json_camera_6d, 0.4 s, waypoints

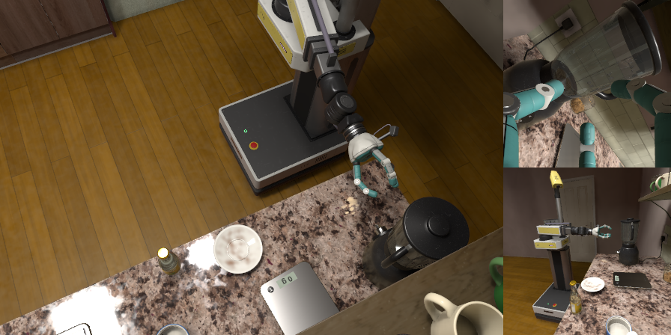R 353 46 1105, 43 85 -29, -75 15 -65, 58, tips 0 -37 147, 32 18 146, -32 19 147. Camera 1268, 3 -43 -90
{"arm": {"position": [0.353, 0.046, 1.105], "rotation": [0.509, -0.498, -0.703, -0.747, 0.151, -0.648], "gripper": 0.058, "thumb": [0.000, -0.037, 0.147], "index": [0.032, 0.018, 0.146], "middle": [-0.032, 0.019, 0.147]}}

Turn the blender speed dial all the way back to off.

{"arm": {"position": [0.350, 0.093, 1.202], "rotation": [0.507, -0.500, -0.702, -0.748, 0.150, -0.647], "gripper": 0.058, "thumb": [0.000, -0.037, 0.147], "index": [0.032, 0.018, 0.146], "middle": [-0.032, 0.019, 0.147]}}
